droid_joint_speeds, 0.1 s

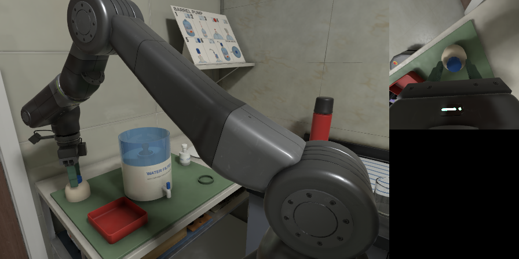R joints -25 64 51 0 65 -50, 698 222 74, 0 0 -100, 96 -27 0, 56. Torso joints 434. Camera -67 288 439, 78 -54 -30, -57 -82 -1

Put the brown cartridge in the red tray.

[0.00, -0.06, -0.03, 0.00, 0.08, 0.00, 0.49, 0.001]
